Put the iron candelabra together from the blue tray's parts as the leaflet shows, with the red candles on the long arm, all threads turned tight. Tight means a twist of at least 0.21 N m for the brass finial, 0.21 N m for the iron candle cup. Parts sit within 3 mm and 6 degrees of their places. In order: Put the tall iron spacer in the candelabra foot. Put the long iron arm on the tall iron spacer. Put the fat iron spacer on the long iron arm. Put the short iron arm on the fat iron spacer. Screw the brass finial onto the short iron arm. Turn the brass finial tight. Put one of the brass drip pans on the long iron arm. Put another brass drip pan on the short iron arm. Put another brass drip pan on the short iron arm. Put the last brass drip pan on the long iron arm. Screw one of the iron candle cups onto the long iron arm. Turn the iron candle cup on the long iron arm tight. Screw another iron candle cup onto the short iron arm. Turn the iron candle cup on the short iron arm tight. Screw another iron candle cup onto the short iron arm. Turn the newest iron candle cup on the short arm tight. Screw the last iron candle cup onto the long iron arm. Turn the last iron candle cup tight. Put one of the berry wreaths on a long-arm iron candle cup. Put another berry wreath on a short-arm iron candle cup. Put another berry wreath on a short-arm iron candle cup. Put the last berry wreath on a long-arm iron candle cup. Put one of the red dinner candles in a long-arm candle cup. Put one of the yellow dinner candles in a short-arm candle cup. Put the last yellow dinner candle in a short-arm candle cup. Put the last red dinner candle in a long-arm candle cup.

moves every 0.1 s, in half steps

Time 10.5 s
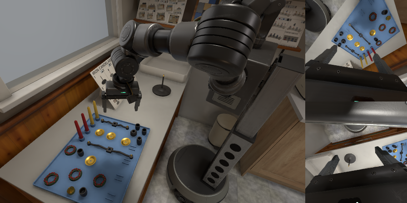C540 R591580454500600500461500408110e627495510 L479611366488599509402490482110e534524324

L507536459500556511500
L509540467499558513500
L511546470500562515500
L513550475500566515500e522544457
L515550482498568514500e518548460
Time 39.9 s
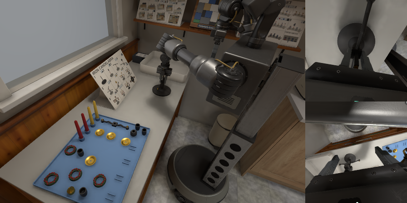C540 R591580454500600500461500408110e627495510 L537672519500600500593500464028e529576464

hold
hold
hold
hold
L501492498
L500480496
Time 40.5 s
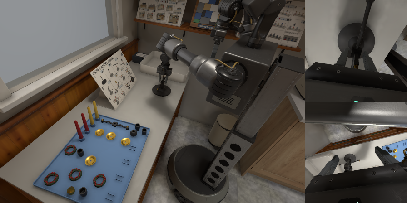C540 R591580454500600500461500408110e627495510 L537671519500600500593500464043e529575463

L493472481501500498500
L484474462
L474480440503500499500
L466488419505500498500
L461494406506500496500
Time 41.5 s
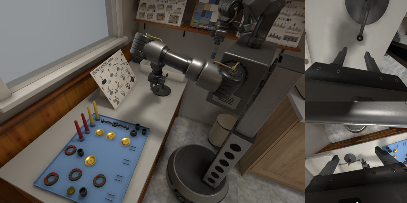C540 R591580454500600500461500408110e627495510 L520666478503600508593500464054e497567427

L457502397505500498500
L458502398506500496500
L458502398e470496381
L460502399503500497500e479500381
L460500399505500498500e487502373
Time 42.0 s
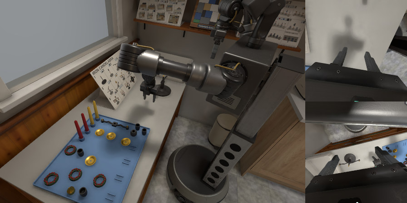C540 R591580454500600500461500408110e627495510 L509666451505599513593500464054e487567395

L458502398505500498500e494506363
L459502396505500498500
L460502399505500498500e514526362
L458502398505500498500e525530362
L458504400503500497500e533524374
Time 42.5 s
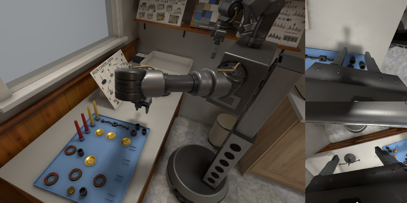C540 R591580454500600500461500408110e627495510 L498667424507598519593500464054e489572359

L458510400503500497500e539520384
L460516403505500498500
L465526416505500498500
L474536436
L482538457503500499500
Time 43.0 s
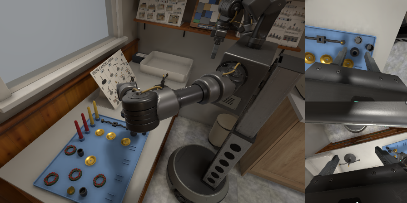C540 R591580453500600500461500408110e627495510 L489673402509597523593500463054e499578335

L492534479
L498526495
L500516500
L500508500
L500502500
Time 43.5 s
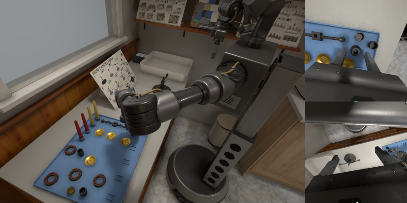C540 R591580454500600500461500408110e627495510 L488679400509597524593500463054e500580334

hold
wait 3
L500508500
L500520500
L500530500
L501534498
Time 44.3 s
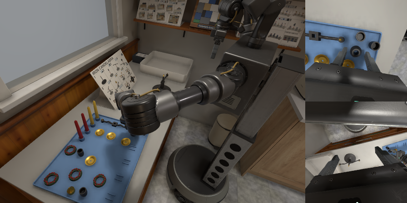C540 R591580454500600500461500408110e627495510 L488682400509597524593500463054e499582335

L500530500
L502524501
L502518501
L500510500
L500506500
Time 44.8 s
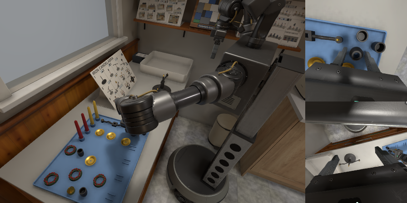C540 R591580454500600500461500408110e627495510 L488688400509597524593500463054e498584337

Le505510494
hold
hold
hold
L500500500500500500475
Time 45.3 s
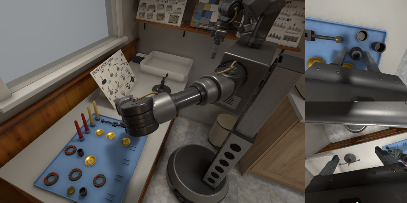C540 R591580454500600500461500408110e627495510 L488688400509597524593500464054e498585336

hold
hold
hold
hold
hold
L502484501
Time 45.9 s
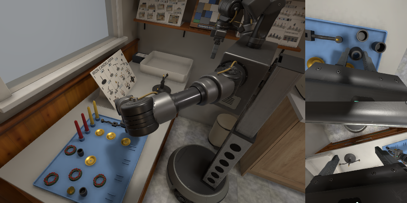C540 R591580454500600500461500408110e627495510 L488688400509597524593500464039e499585336

L503466503
L503448512
L509438524
L518432543
L526432564
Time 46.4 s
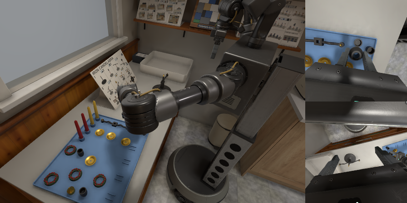C540 R591580454500600500461500408110e627495510 L491674407509597524593500464039e499581336

L534440581501500498500e472470553
L538450592
L539460594
L540466597
L541470600
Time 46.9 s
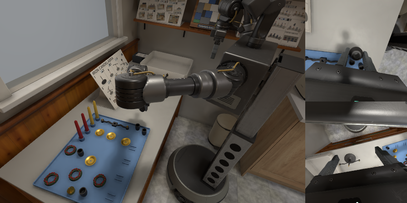C540 R591580454500600500461500408110e627495510 L501663431510597524593500464039e490575354

L541472600e475478603
L541476598e482478604
L541476600e488480609
L541476598e494480605
L541476598e501484606
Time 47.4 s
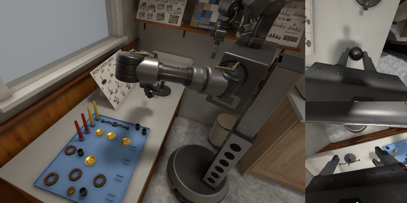C540 R591580454500600500461500408110e627495510 L512657457510597524593500464039e486570383

L541476600e509484607
L541476600e514482605
L541476600502500501500e520482601
L541476600e524486597
L541478598e533486598
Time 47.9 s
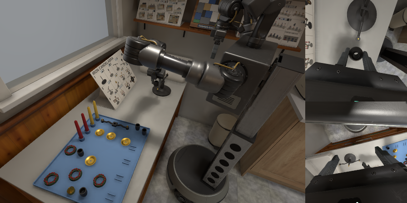C540 R591580454500600500461500408110e627495510 L522651483510596524593500464039e491566410

L541476598e537486593
L541476600e542486591
L541478598e546488587
L540480597e552488585
L537484589
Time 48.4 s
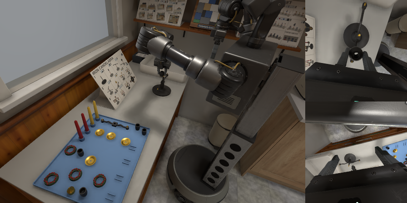C540 R591580454500600500461500408110e627495510 L533646509510597524593500464039e503562435

L531492573
L523502556503500499500
L514514533
L506520516
L502516505
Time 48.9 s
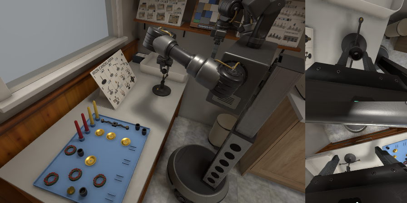C540 R591580454500600500461500408110e627495510 L537648520510596525593500464039e511565446

L500508500
L501502498
hold
hold
L498500499
hold
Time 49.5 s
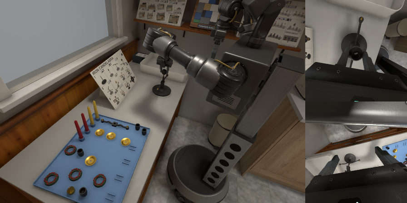C540 R591580454500600500461500408110e627495510 L537649520510596525593500464039e511566446

hold
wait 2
L501500498
L501504498
L501508498
L500508500
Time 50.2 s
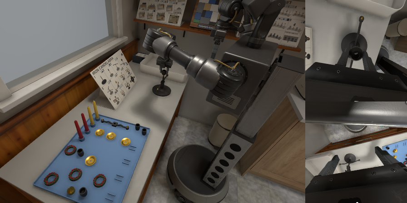C540 R591580454500600500461500408110e627495510 L537651519510596525593500464039e510566446

L500508500
L502508501
L503510499
L501510498
L500508500
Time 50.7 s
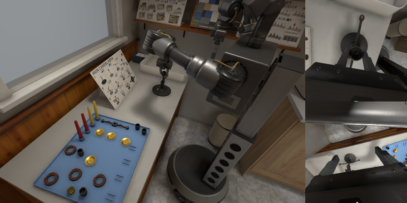C540 R591580454500600500461500408110e627495510 L537653519510596525593500464039e510568447

L500508500
L500508500
L500510500
L500510500
L500508500
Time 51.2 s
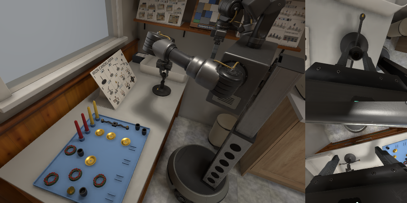C540 R591580454500600500461500408110e627495510 L537656520510596525593500464039e510570447

hold
hold
hold
L501514498
L501530498
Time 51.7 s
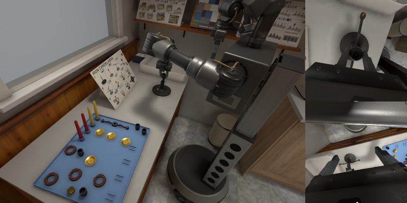C540 R591580454500600500461500408110e627495510 L537659519510596525593500464039e510571447

L500538500
L499534502
L500528500
L501518498
L501510498
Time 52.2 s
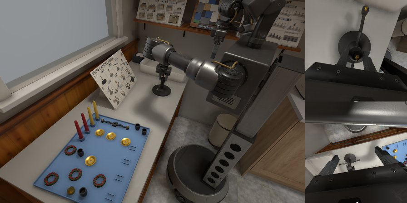C540 R591580454500600500461500408110e627495510 L537666519510596525593500464039e511577448

hold
L500500500
hold
hold
L500502500500500500515
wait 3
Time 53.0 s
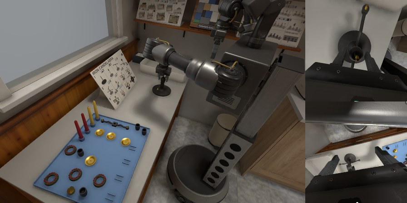C540 R591580454500600500461500408110e627495510 L537667519510596525593500464054e511578448

L497494492500498500500
L492488479499494502500
L482482463497488501500
L473480448497482501500
L463482435496474500500
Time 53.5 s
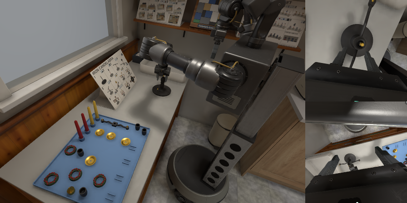C540 R591580454500600500461500408110e627495510 L533663511507597525596500474054e506575442

L452484421495468502500
L444488415493464501500
L440496414494462499500e462486433
L435502416494462499488
L434506418492462499500
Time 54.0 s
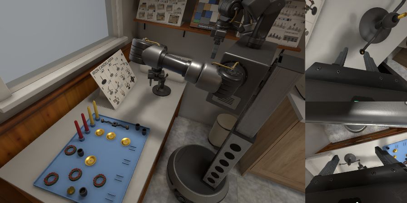C540 R591580454500600500461500408110e627495510 L517661489499598521600500507043e495572425

L434510418492462499500
L432512417492462499500
L432514421494464499500
L431514420494462499500
L431514419495462498500
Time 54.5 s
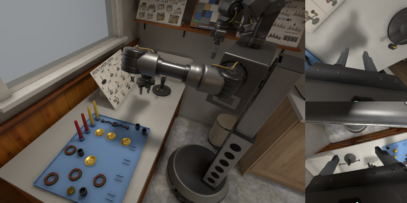C540 R591580454500600500461500408110e627495510 L499665467494599513591500541042e488574406

L433514419493462497500e488502435
L433516419493462497500
L432516421495462498500
L433516419495462498500
L433516419495462496500
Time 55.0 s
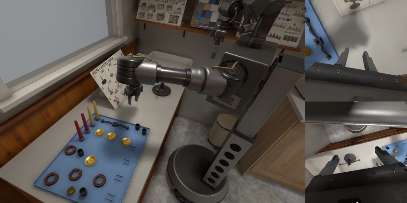C540 R591580454500600500461500408110e627495510 L481669446494600506572500570042e486576388

L434514422495464496500
L432514421495462496500
L434516422495462496500e502504452
L434518422495462496500e501506459
L440520429498466495500e502510466
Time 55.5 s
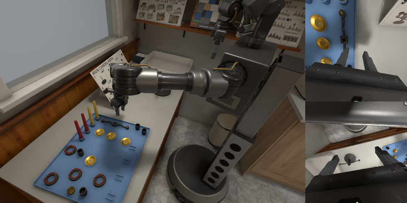C540 R591580454500600500461500408110e627496510 L464673426498600501544500590042e486578375

L450524440498470495500
L463528455497476497500
L480526476498484499500
L492520490
L497514497499496502500
